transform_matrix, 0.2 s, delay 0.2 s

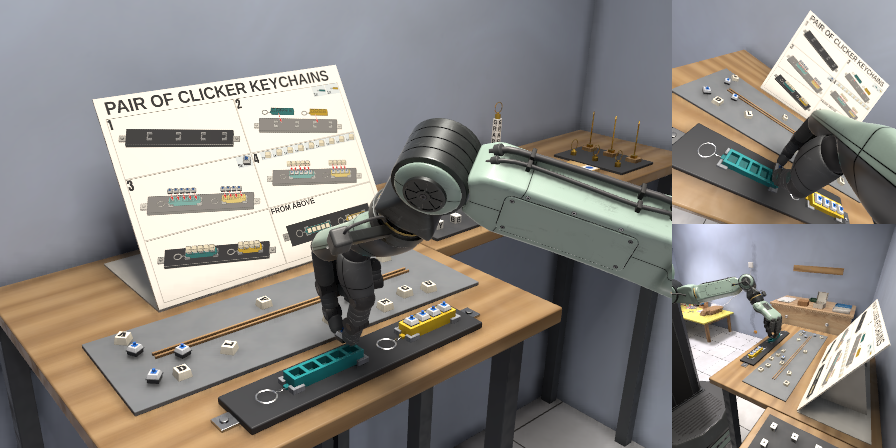R 490 256 55, 4 0 -100, 100 0 4, 0, tips 20 43 148, 22 69 150, 8 54 78, -13 51 69. Base. Camera -148 647 486, 80 -47 -38, -51 -86 0
matrix: 0.004 0.999 0.038 0.490 1.000 -0.003 -0.002 0.256 -0.002 0.038 -0.999 0.055; gripper: 0.000; thumb: 0.020 0.043 0.148; index: 0.022 0.069 0.150; middle: 0.008 0.054 0.078; ring: -0.013 0.051 0.069
base: 0.000 0.000 0.000

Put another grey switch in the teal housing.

matrix: -0.042 0.998 0.037 0.483 0.999 0.042 0.002 0.252 0.000 0.037 -0.999 0.052; thumb: 0.021 0.048 0.146; index: 0.023 0.064 0.149; middle: 0.008 0.053 0.079; ring: -0.013 0.050 0.070
